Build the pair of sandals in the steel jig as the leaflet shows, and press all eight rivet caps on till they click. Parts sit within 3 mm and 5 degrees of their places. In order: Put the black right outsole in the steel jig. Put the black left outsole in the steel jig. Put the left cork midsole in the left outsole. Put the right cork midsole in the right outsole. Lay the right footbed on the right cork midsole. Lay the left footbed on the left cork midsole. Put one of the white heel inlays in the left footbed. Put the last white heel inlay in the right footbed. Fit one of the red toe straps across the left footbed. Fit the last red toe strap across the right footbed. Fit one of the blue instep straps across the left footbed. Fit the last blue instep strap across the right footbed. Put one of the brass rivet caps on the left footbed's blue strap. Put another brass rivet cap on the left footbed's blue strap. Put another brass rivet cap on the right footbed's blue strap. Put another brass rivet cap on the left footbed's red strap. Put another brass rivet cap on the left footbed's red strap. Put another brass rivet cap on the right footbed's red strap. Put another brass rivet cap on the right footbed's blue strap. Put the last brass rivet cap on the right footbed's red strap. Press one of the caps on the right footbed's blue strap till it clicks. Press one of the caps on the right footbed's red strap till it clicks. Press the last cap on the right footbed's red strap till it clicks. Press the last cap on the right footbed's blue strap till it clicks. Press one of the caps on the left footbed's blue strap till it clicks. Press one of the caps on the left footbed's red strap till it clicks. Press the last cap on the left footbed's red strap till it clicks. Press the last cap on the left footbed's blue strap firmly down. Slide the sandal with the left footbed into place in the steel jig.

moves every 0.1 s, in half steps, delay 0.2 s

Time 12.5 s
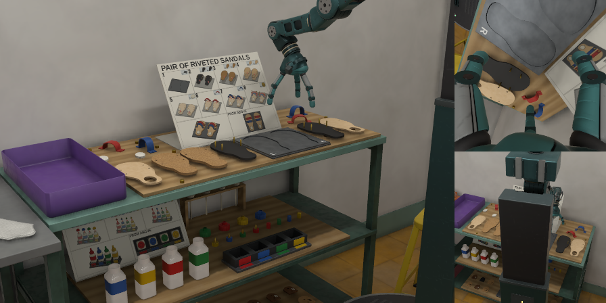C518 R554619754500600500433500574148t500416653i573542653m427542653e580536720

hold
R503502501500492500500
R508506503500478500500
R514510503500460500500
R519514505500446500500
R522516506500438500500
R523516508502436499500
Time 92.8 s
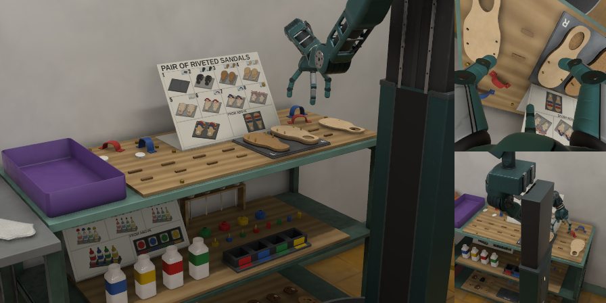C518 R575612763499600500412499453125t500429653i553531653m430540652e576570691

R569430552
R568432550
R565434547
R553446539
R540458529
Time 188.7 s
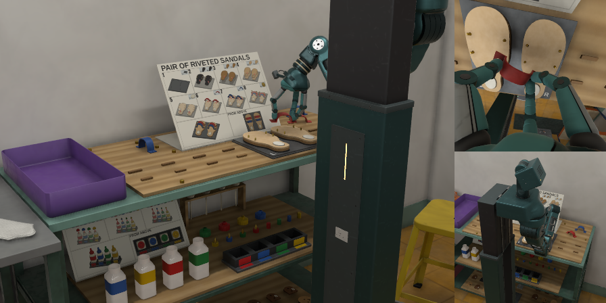C518 R547629737493600504595506529037t500440652i509505652m491505652e597614698

R426518500497470493500
R434516501498472494500
R449512502498478496500
R468508500499486498500
R485502500500494500500
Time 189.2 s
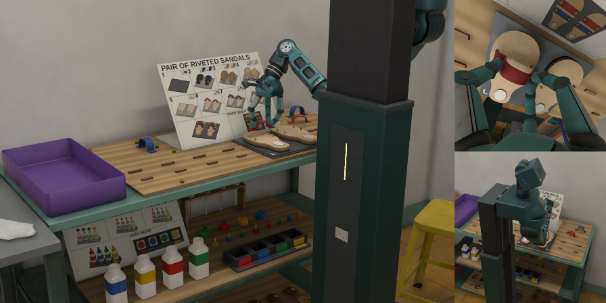C518 R529634737500600500585500553037t500440652i509505652m491505652e585604702

R496500500
hold
hold
hold
hold
hold
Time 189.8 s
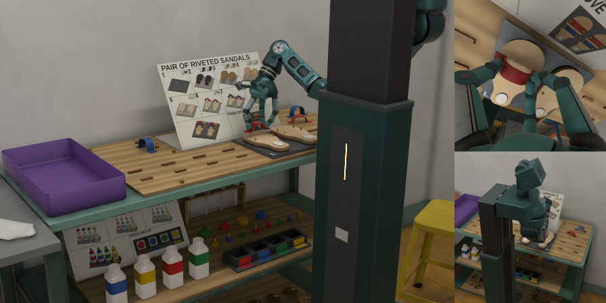C518 R527634737500600500583500556037t500440652i509505652m491505652e583603703

R503508501
R504516500
R504518500
R502512499
R500510500
hold
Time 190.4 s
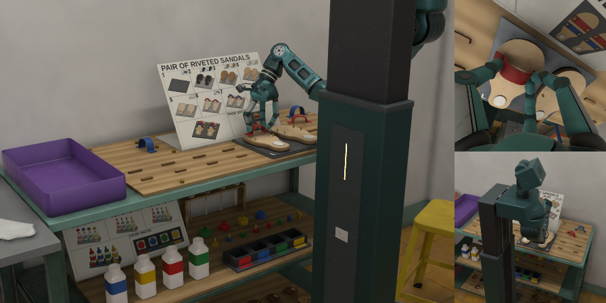C518 R528637737500600500583500556037t500440652i509505652m491505652e584604702

R500504500
hold
R500500500
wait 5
Rt500487499i507504499m493504499
Rt500483498
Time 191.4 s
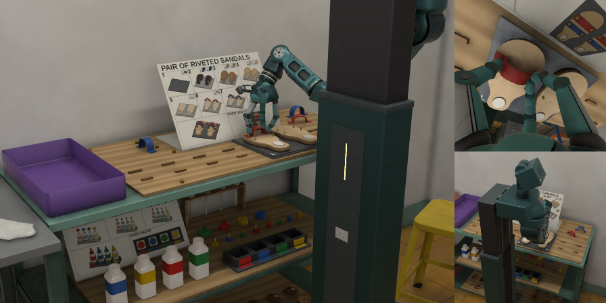C518 R528638737500600500583500556037t500440652i509505652m491505652e585605702

Rt500481496i507504499m493504499
Rt500494499i504502501m496502501
Rt500505502i500500502m500500502
Rt500509503
Rt500507502i498499501
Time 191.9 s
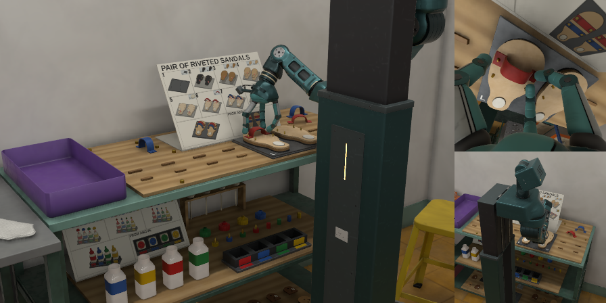C518 R528638737500600500583500556056t500427651i516509652m484509652e585605702

hold
Rt500502500m501499500
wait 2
R504480498
R514462497500506500500
R544464491500524500500
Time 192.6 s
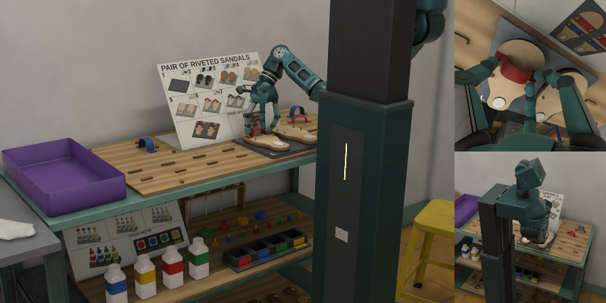C518 R528638737500600500583500556050t500433652i514508653m486508653e584605702

R577480481500540500500
R598492475499550498500
R602500475499554498500
R601504482499556498500
R595506495499558498500
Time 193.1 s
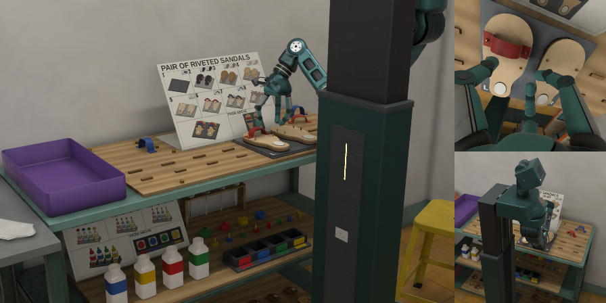C518 R544632733499600500596500529050t500433652i514508653m486508653e596615696

R579506524499560498500
R561506553499562498500
R535504581500558500500
R514504598500550500500
R498502605500542500500
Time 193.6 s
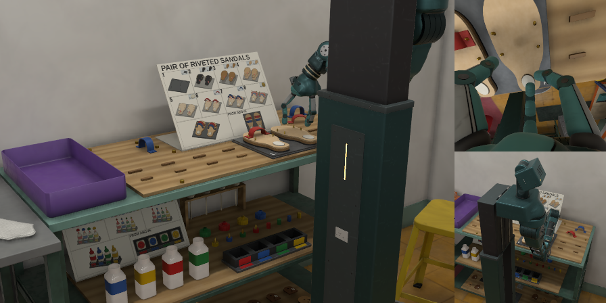C518 R564633738500600500597500476050t500433652i514508653m486508653e606620693

R487502605502538499500
R482502605502534499500
R481502605502532499500
R481500605502532499500
R480500603502532499500
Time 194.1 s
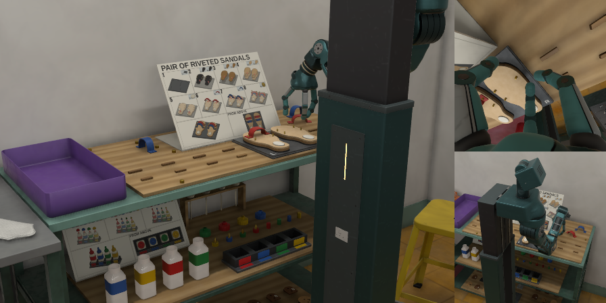C518 R563634765500600499582500443050t500433652i514508653m486508653e602610707

R482500598504532500500
R485502589504528500500
R487500568503522501500
R490500545503514501500
R494500522
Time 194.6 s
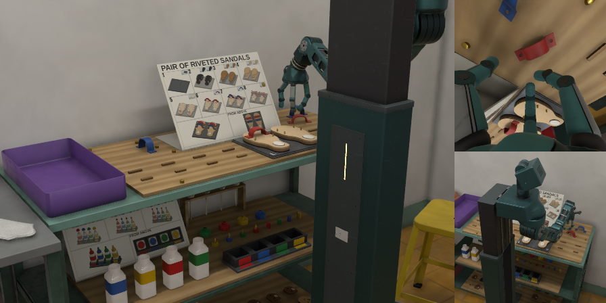C518 R559634790500600499563499423050t500433652i514508653m486508653e597594721

R499500507502502499500
hold
hold
Rt500515500i508504499
Rt500527501
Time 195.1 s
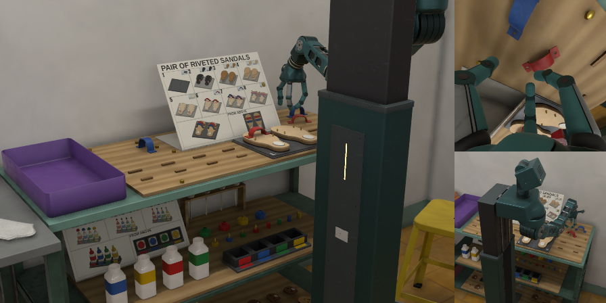C518 R558634795500600500560500420050t500433652i514508653m486508653e596591722

Rt500519503i515508504
Rt500515502i517510504
Rt500516501i516509503
Rt500518499i513508501
Rt500519498i513507500
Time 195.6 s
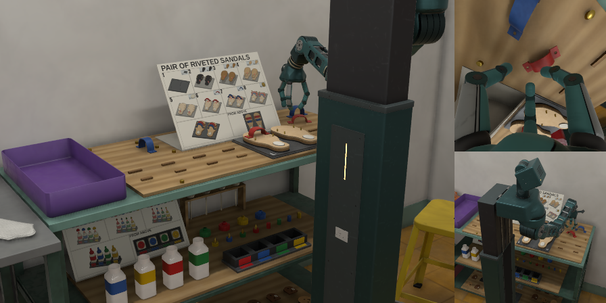C518 R558634795500600500560500420045t500460655i531518656m486508653e596591722

Rt500514498i512507499
Ri511506498
Ri511506497
Ri510506497
hold
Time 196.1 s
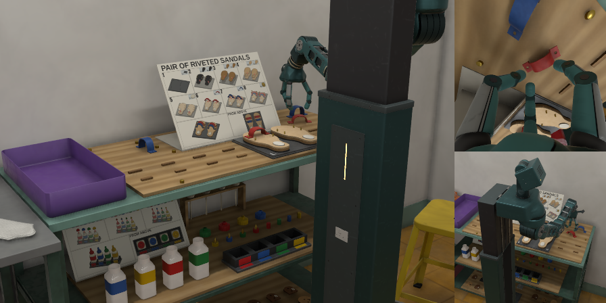C518 R558634795500600500560500420043t500483653i550529655m486508653e596591722

hold
hold
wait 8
R500514500
R500530500
R500542500
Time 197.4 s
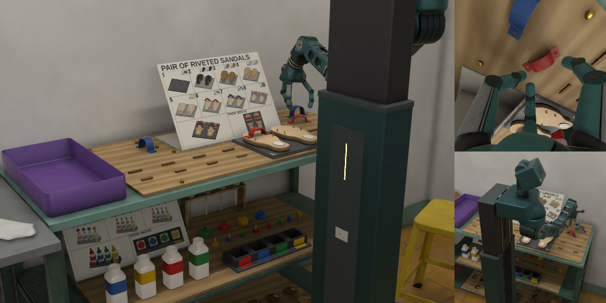C518 R558634795500600500560500420049t500484653i558534653m486508653e596592722

R500544500
R500538500
R500528500
R500516500
R500510500
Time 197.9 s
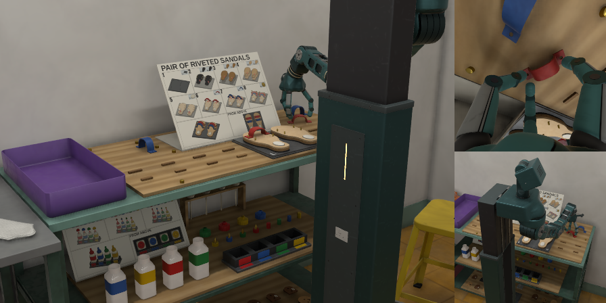C518 R558644795500600500560500420049t500484653i558534653m486508653e596593721

hold
hold
hold
hold
Rt500506500i492495500m505497500
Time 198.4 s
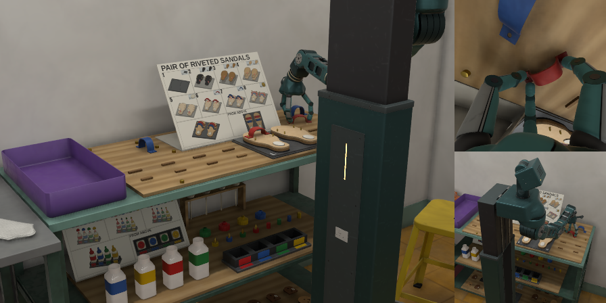C518 R558646795500600500560500420049t500484653i558533653m486508653e596593721

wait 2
Rt500503499i494496500m503498499
Rt500504498i491495500m504498498
Rt500505497i488493499m505497497
Rt500505497i486492500m506497497
Rt500505497i484491499m506497496
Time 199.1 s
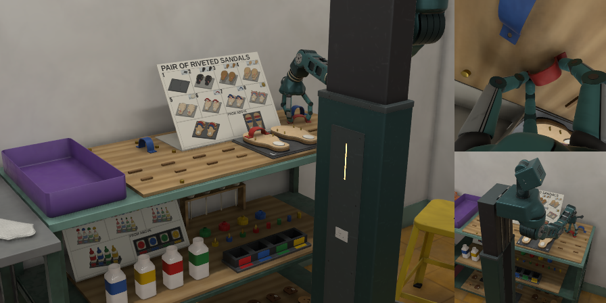C518 R558646795500600500560500420039t500489653i553531652m490506653e596593721

Ri483490500
hold
hold
R501482497
R500462489500498500500
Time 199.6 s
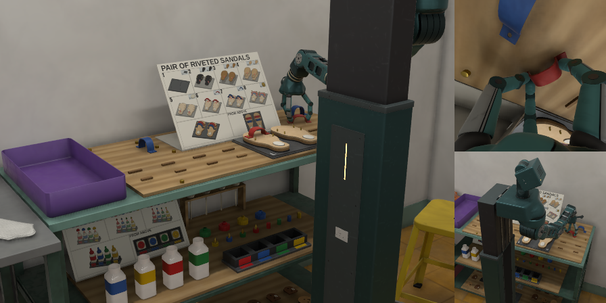C518 R558646795500600500560500420037t500491652i553530652m491505652e596593721

R496452465500492500500
R496458437500486500500
R493472414500482500500
R490484402498480501500
R485494400497478499500
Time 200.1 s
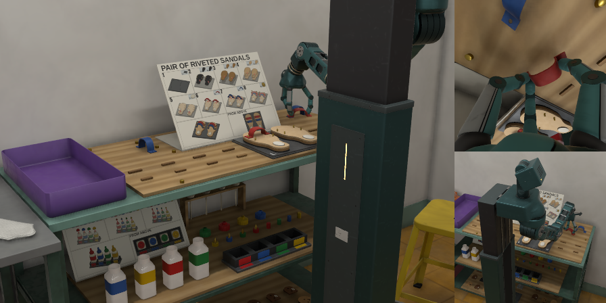C518 R557636783500600501566501425036t500491651i553530652m492505652e597601714

R477498401497474499500
R466498406497472499500
R458498409498472501500
R455498417498472501500
R455498428497474499500
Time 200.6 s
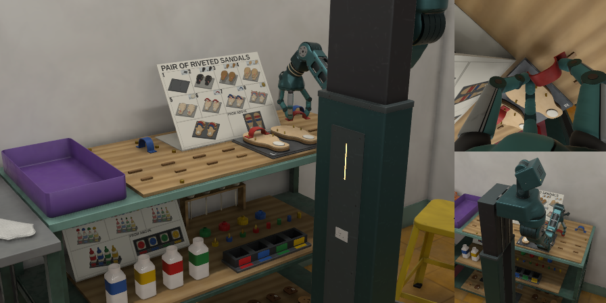C518 R551635761500600501580501440036t500491651i553530652m492505652e596612701

R463498448499480498500
R473498466500486500500
R487500484498492501500
R496500495
hold
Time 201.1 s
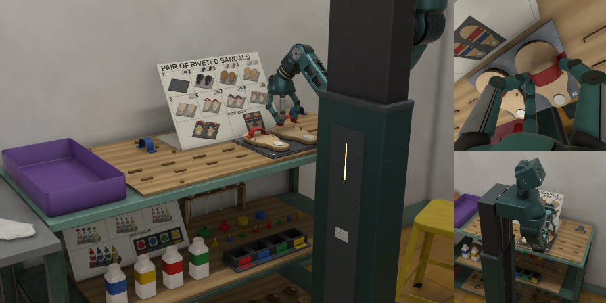C518 R542635747500600501589500455036t500491651i553530652m491505652e593613696

hold
hold
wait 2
R500508500
R500516500499502498500
R500518500
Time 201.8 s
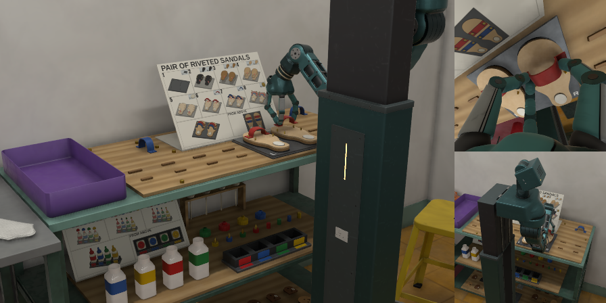C518 R542635747500600500590500456036t500491651i553530652m491505652e593613696

R498514501
R500510500
R500506500
R500502500
hold
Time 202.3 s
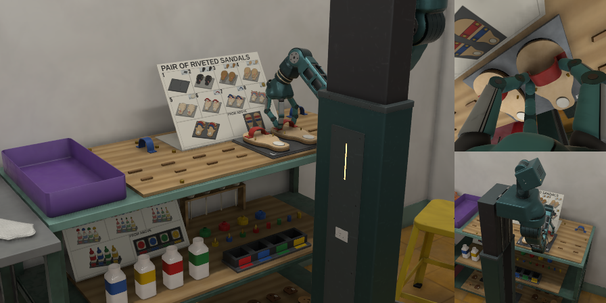C518 R542639747501600500589499455036t500491651i553530652m491505652e594614695

hold
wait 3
Rt500493500i508505500m493504499
Rt500490500i510506500
Rt500488499i512507498m493504499
Rt500498500i515508497m496502501
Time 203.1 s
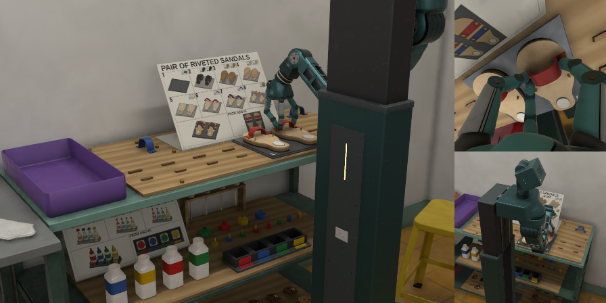C518 R541639747501600500589499455045t500485651i555532653m488507650e594614695

R503502501t500504500i516509496m500500501
Rt500505501i499500500m501499502
Rt500502501i492495502m502499501
Ri491495502
Ri494497501
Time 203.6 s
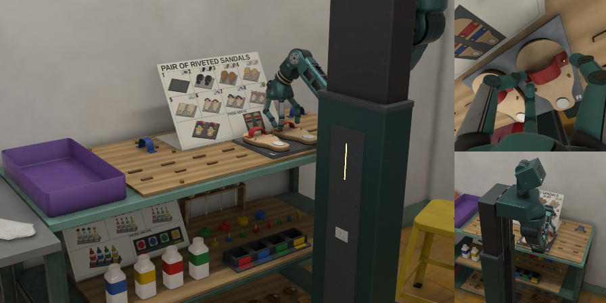C518 R542639747501600500589499455054t500485652i564537651m485508652e594614695

hold
hold
R502478506503500501500
R506458515503502503500
R519458546509510505500
R532474578513518510500
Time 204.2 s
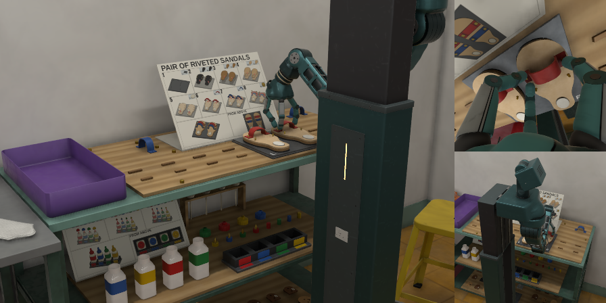C518 R542636747500600501589500455049t500484652i558534652m486508652e593613697

R540488598516522513500
R543496604519524514500
R541498604519524516500
R540500602518524517500
R541500604518522518500
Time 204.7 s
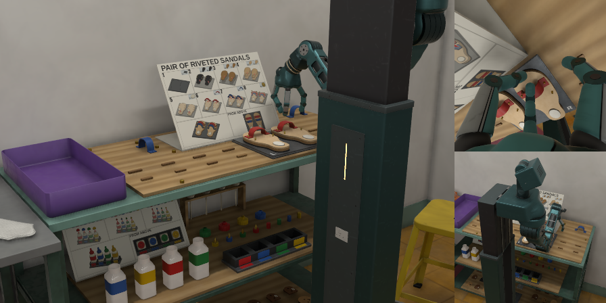C518 R550631769492599514579515441049t500485652i558534652m486508652e599611704

R541500604518522518500
R541500604517522519500
R540502602517522519500
R538500599515522520500
R535500591515520520500
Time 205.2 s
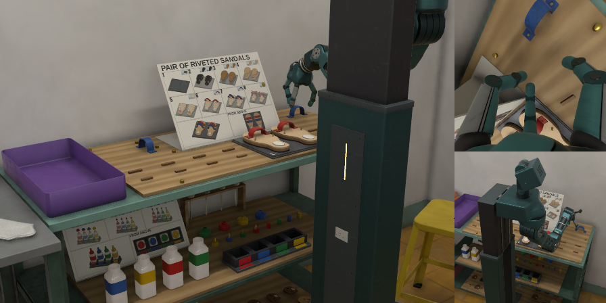C518 R561631797480593530562536430049t500485652i558534652m486508652e606608711

R530500572512516514500
R520502548508510510500
R507500523505504507500
hold
hold
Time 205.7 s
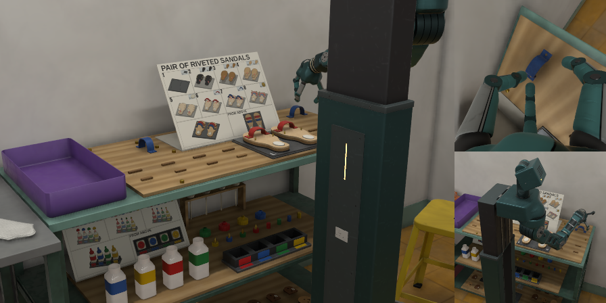C518 R568631816473587541547549427049t500485652i558534652m486508652e609604717

hold
R500500500
hold
Rt500487500i483490501m492505500
Rt500486500
Rt500485501i486492500m491505500
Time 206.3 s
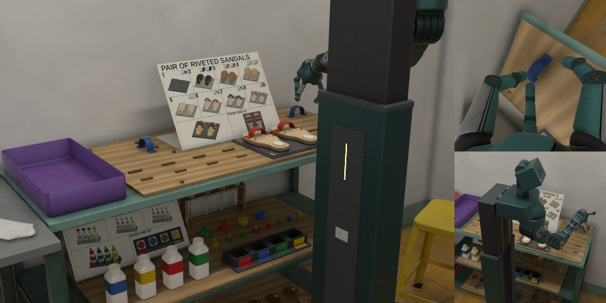C518 R568631816473586542547550427050t500481652i555531653m485509652e609604717

Rt500482500m490506500
Rt500482500m489506501
Rt500487500m488507501
Rt500494500m488507500
hold
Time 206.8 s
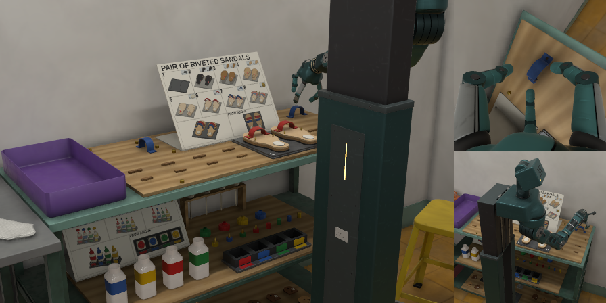C518 R568631816473586542547550427070t500454653i541524653m469518653e609604717

hold
hold
R494514507
R488530513
R484542519
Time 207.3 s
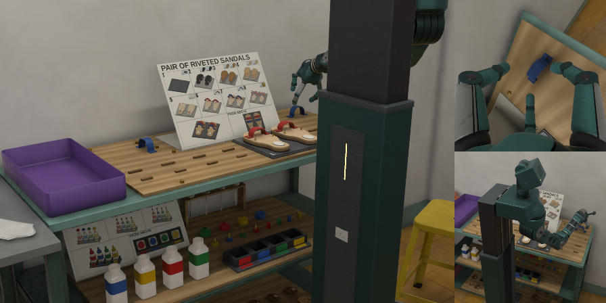C518 R567633817473587542547550427077t500452653i541524653m460523652e609603717

R485546521
R488538518
R493528514
R495518509
R497512503
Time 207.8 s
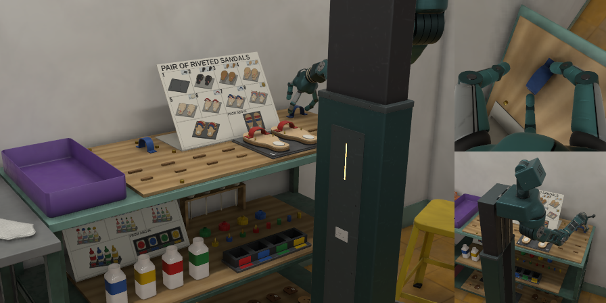C518 R564642822473587542547550427077t500452653i541524653m460523652e607598721

hold
R498500501
hold
R500500500
Ri491495500m508495500
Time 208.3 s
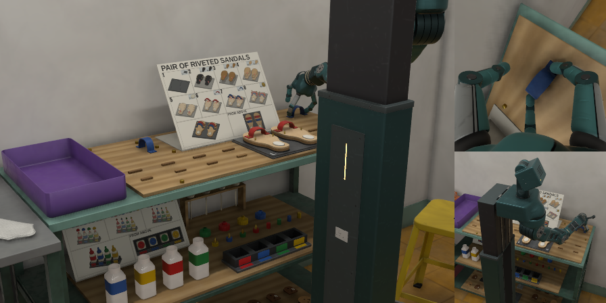C518 R564643822473586542547550427077t500452653i541524653m460523652e607597722

hold
hold
Ri496498499
Ri494496499m505497500
Ri492495497m507496499
Ri490494497m509495499
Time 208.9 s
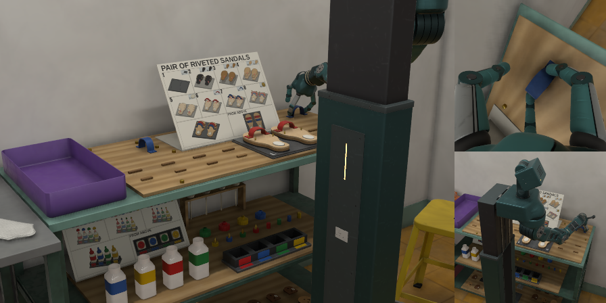C518 R564643822473586542547550427068t500452653i534520653m466520653e607597722

Ri489493497m511494498
Ri488493497m512493497
Ri487492496m513492496
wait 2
R502482495
R507466484
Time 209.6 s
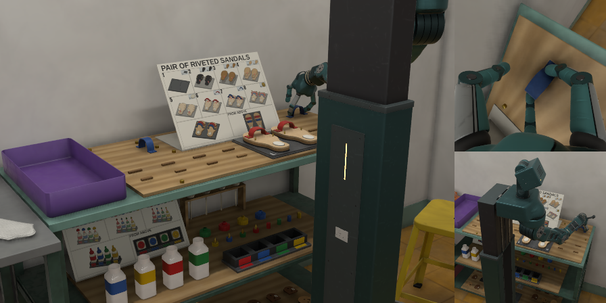C518 R564643822473586542547550427066t500452653i533519652m467519653e607597722

R518460460
R532468435
R540472419
R542476413
R541480412
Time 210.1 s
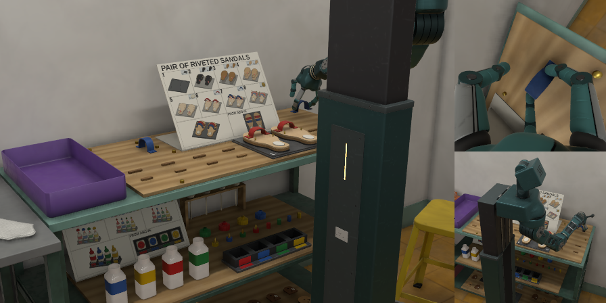C518 R569635810473586543547551427066t500452653i533519652m467519653e611610711

R541482412
R541482410
R541480412
R540482414497498499500
R538484419
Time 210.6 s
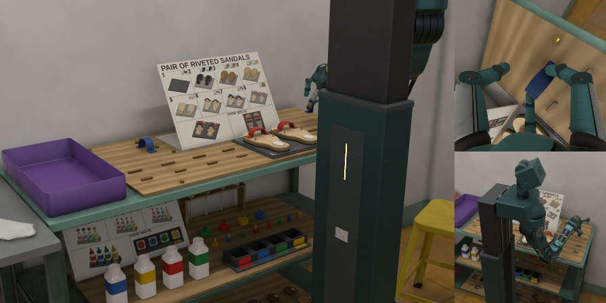C518 R580629787473586543546551427066t500452653i533519652m467519653e617622694

R531486433
R523490451
R511494474
hold
R500500500
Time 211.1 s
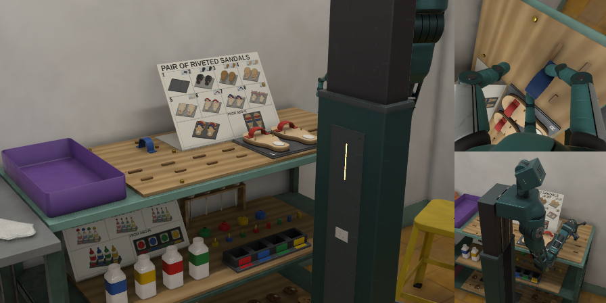C518 R587626772473586542547550427066t500452653i533519652m467519653e621626684

hold
hold
B494500500
B483500500
B470500500
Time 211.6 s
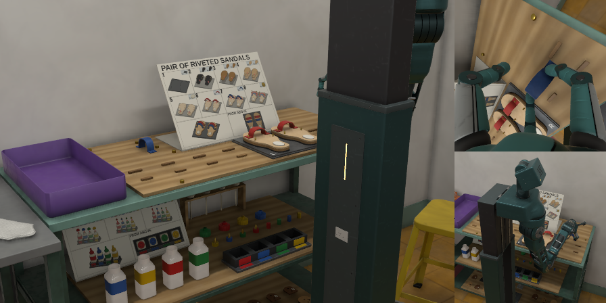C518 R587626772473587542547550427066t500452653i533519652m467519653e620626684

B459500500
R494498496502500499500 B449500500
B441500500
B436500500
B433500500
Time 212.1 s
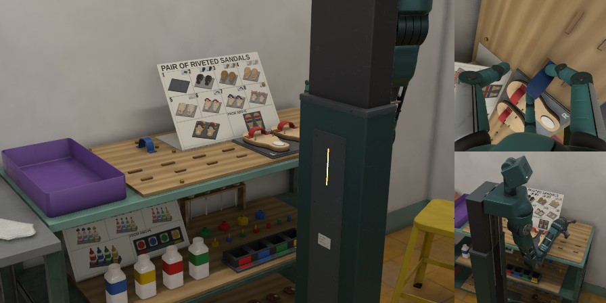C518 R569626759473587542547550428066t500452653i533519652m467519653e602626671

B432500501
B433500501
B438500500
B444500500
B453500500
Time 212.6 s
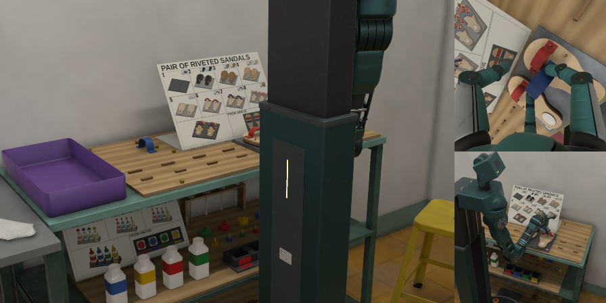C518 R540626739473586542547550428066t500452653i533519652m467519653e574626651

B463500500
B475500500
B488500500
hold
hold
